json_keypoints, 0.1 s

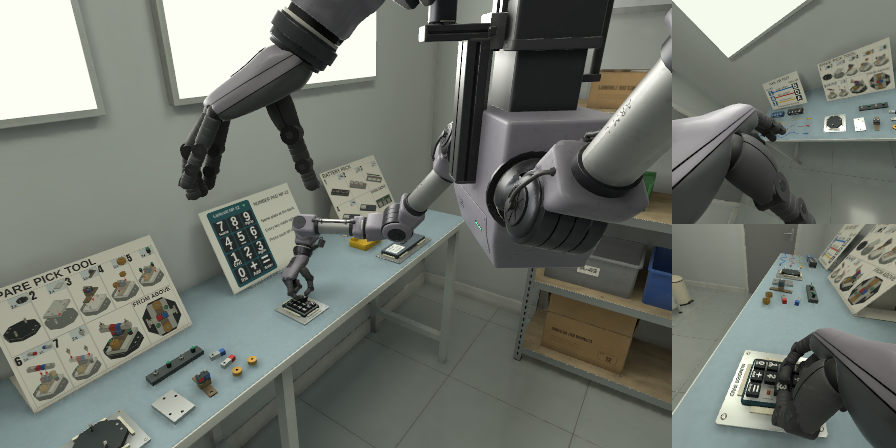R 473 -372 31, -33 31 -89, 76 64 -5, 4, tips 15 33 108, 22 58 110, 5 45 63, -12 43 56, -28 40 51. L 411 317 631, 0 0 -100, -100 0 0, 96, tips 15 12 123, 26 -105 124, 5 -106 125, -16 -106 122, -40 -102 103. Base. Camera 306 742 759, 5 -92 -39, -100 -4 -3
{"right": {"points": [511.7, -409.5, 137.9, 463.6, -380.0, 31.3, 481.8, -364.6, 30.0], "thumb": [15.2, 32.7, 108.0], "index": [21.9, 58.4, 109.8], "middle": [5.0, 44.9, 63.1], "ring": [-11.8, 43.1, 55.8], "little": [-27.7, 40.1, 51.2]}, "left": {"points": [411.1, 317.0, 751.1, 353.1, 317.1, 631.1, 469.1, 317.2, 631.1], "thumb": [15.0, 12.0, 123.1], "index": [25.9, -105.4, 124.4], "middle": [5.0, -106.2, 125.3], "ring": [-16.1, -106.4, 121.7], "little": [-39.7, -102.1, 103.2]}, "base": [0.0, 0.0, 0.000]}

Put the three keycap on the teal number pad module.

{"right": {"points": [511.6, -409.5, 138.1, 464.9, -378.9, 31.4, 480.2, -366.0, 30.3], "thumb": [16.2, 35.7, 106.9], "index": [21.9, 54.4, 107.8], "middle": [5.0, 44.8, 64.1], "ring": [-11.8, 42.1, 56.8], "little": [-27.7, 40.0, 52.2]}, "left": {"points": [410.8, 316.9, 750.9, 352.9, 316.9, 630.9, 468.9, 316.9, 630.9]}}
